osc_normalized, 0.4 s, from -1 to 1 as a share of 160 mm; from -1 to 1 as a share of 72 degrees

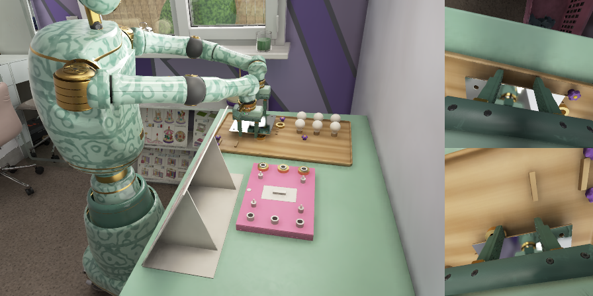R 558 77 29, 1 5 -100, -95 32 1, 53. L 617 258 30, -1 -6 -100, 95 -31 1, 53. Base. Camera 461 -1063 700, -1 84 -54, 100 -3 -7

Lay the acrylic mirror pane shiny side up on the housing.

[0.007, -0.030, 0.174, 0.001, 0.002, 0.024, 0.03, -0.023, -0.024, 0.173, 0.000, -0.003, 0.022, 0.03, 0.000, 0.000, 0.000]
